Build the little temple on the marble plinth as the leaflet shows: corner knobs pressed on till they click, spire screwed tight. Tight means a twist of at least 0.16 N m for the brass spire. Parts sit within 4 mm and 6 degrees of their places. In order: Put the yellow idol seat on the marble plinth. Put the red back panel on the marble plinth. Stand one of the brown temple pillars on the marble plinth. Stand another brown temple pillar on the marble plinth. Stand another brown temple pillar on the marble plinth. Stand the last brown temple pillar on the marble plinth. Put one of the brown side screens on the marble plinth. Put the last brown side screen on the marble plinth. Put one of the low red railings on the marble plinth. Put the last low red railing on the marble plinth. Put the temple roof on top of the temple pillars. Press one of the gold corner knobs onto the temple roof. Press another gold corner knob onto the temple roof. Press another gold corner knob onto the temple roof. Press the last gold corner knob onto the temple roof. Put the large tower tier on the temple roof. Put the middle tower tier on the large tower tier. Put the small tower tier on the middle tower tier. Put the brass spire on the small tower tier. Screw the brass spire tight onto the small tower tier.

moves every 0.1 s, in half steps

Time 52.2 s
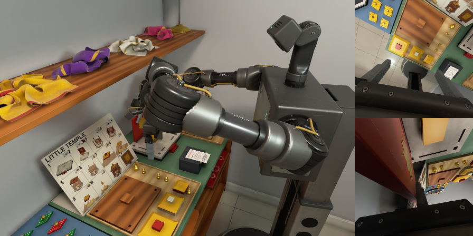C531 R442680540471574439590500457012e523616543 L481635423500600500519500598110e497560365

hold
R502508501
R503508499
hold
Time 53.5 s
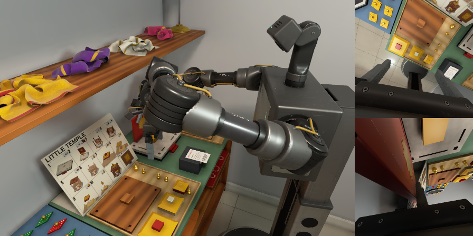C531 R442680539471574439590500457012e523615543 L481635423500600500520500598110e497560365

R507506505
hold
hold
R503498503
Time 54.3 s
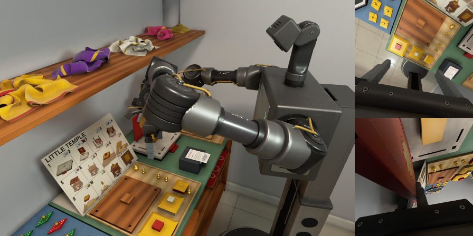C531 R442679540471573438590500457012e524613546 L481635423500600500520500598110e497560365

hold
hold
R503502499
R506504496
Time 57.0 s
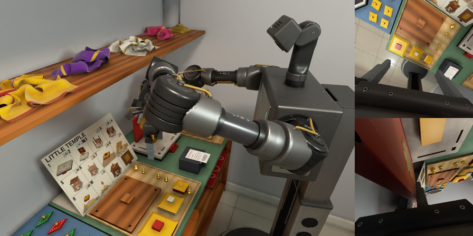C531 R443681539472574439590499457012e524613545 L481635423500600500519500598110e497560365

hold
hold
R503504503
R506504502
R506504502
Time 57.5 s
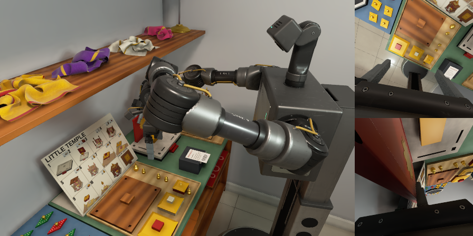C531 R443680539471574439591500457012e524613546 L481635423500600500520500598110e497560365

hold
R503506503
hold
hold
R500506504
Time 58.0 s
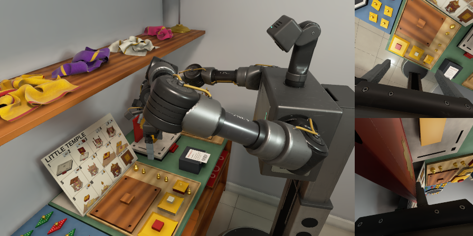C531 R443680539471574439591500458012e525612547 L481635423500600500519500598110e497560365

R500506506
hold
hold
hold
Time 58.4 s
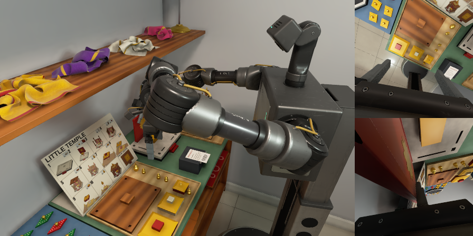C531 R443680539472574439591500458012e524613546 L481635423500600500519500598110e497560365

R501506498
R500506496
R500504496
hold
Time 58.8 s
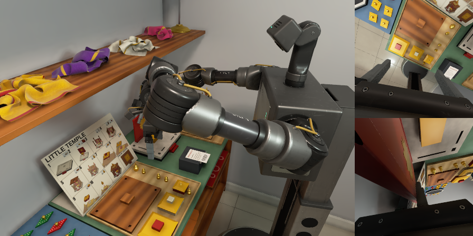C531 R443681539472574439591500457012e524613546 L481635423500600500520500598110e497560365

hold
hold
R499504497
R496504499
hold
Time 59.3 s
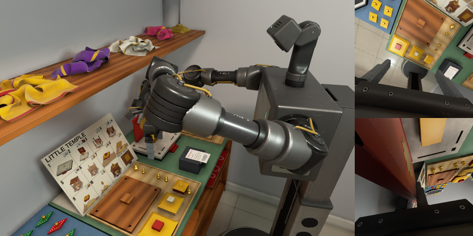C531 R443681539472574439590499457012e524613545 L481635423500600500520500598110e497560365

R497504497
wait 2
R502504501
R508504503
R508504503
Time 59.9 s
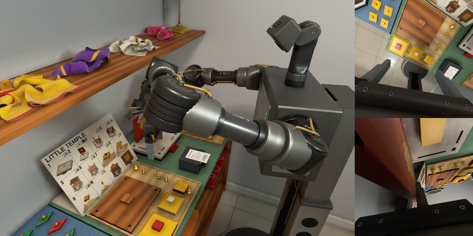C531 R443681539471574439591500458012e524613547 L481635423500600500519500598110e497560365

hold
hold
R503506503
hold
R503500503
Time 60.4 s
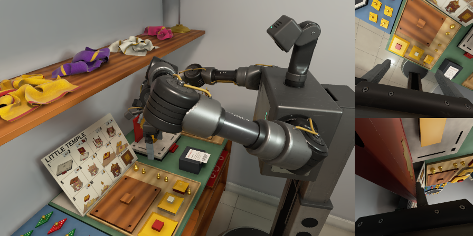C531 R443680539471574439591500458012e525612548 L481635423500600500519500598110e497560365

R503490503
R502486501
R500488500
hold
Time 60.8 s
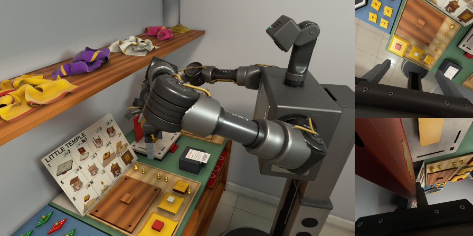C531 R444679540471573438591500457012e526611549 L481635423500600500520500598110e497560365

hold
hold
R493502495
R488504491500502500500
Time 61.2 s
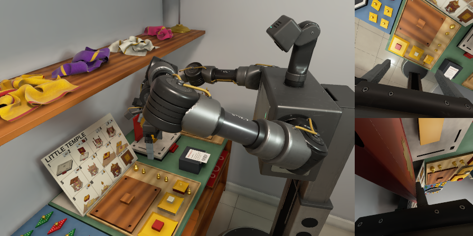C531 R443679539471573438591500457012e525611548 L481635423500600500520500598110e497560365

R491508490
R497508497
hold
hold
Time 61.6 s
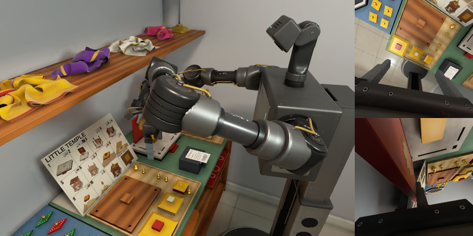C531 R442680538471573438590500457012e524613546 L481635423500600500519500598110e497560365

R500500500
R501500498502500501500
hold
R500500500
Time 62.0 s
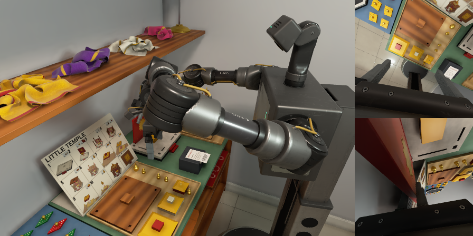C531 R442680538470573439590500457012e524613547 L481635423500600500520500598110e497560365

hold
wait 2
R500502500
hold
hold
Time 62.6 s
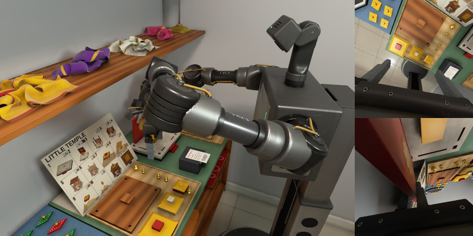C531 R442680538470573438590500457012e524613546 L481635423500600500519500598110e497560365

R500504500
R500506500
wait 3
R498508499
R496508499
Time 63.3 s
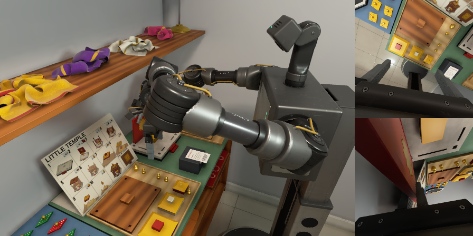C531 R442680538470573438590500457012e524613546 L481635423500600500520500598110e497560365

hold
hold
R500506500
R503506499e500498500
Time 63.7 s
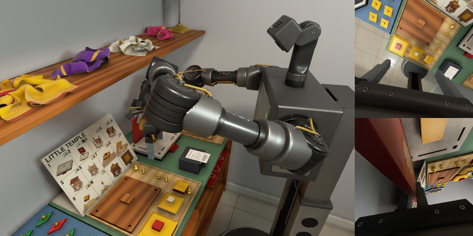C531 R442680538470573438590500457012e524614546 L481635423500600500520500598110e497560365

Re501500498
R503506499
hold
hold
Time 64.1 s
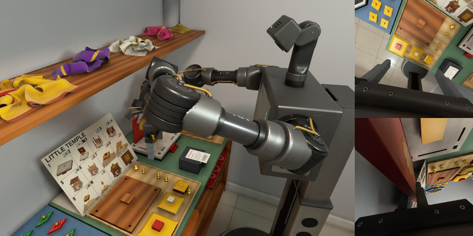C531 R442680538470573438590501457012e524613546 L481635423500600500519500598110e497560365

hold
R499506502
R499506504
hold
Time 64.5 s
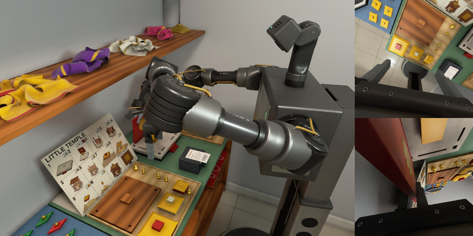C531 R442680539470572438590500457012e524614546 L481635423500600500519500598110e497560365

hold
R499506497
R498506495
R498506495
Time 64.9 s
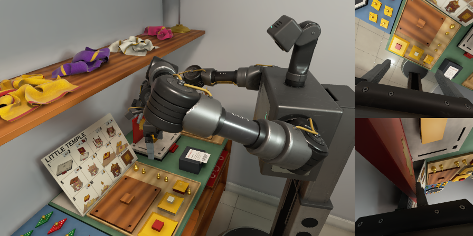C531 R442680538470573438590500457012e524614545 L481635423500600500520500598110e497560365

hold
hold
R497506497
R494506498
hold
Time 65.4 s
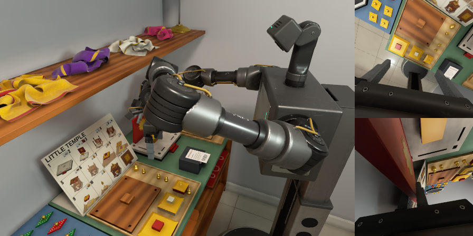C531 R442680538471573439590500457012e524614544 L481635423500600500520500598110e497560365

hold
hold
R502508501
R507508505
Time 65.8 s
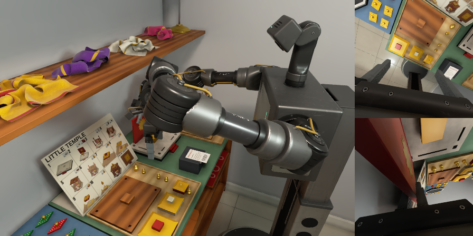C531 R442680538471573439590500457012e524614544 L481635423500600500520500598110e497560365

R507508505
hold
hold
R502494501
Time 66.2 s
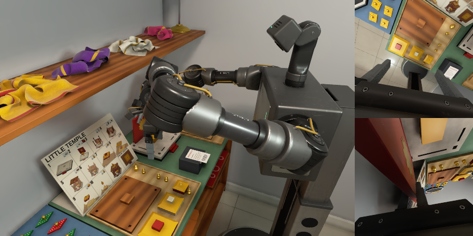C531 R443680539470572438590501457012e525613547 L481635423500600500519500598110e497560365

R502484501
R500482500
hold
hold
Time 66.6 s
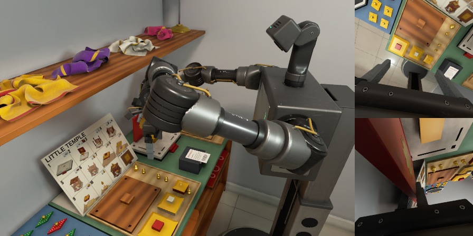C531 R443678539470573439590500457012e525611548 L481635423500600500519500598110e497560365

hold
hold
R502502505498500499500
R503504510
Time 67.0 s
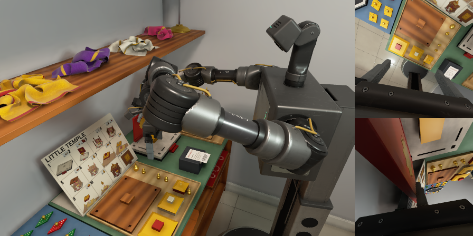C531 R443678540471573438590500457012e525611547 L481635423500600500520500598110e497560365

R503506510
R501506503
hold
R500502500
